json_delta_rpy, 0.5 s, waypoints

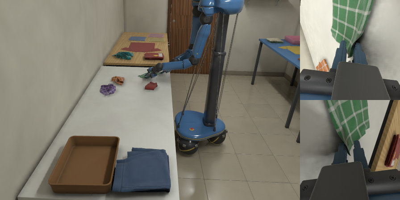R 420 -85 25, 53 -55 -64, 45 -46 76, 18. L 569 63 24, 54 -55 -65, -45 46 -76, 18. Base. Camera 515 2390 950, 1 -89 -45, -100 -2 2

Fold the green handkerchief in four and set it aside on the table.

{"right": {"position": {"x": -14.1, "y": 14.6, "z": 3.4}, "rotation": {"roll": -0.1, "pitch": -0.1, "yaw": 0.0}, "grip": 0.23}, "left": {"position": {"x": -14.2, "y": 14.2, "z": 4.2}, "rotation": {"roll": 0.0, "pitch": -0.1, "yaw": 0.0}, "grip": 0.23}}
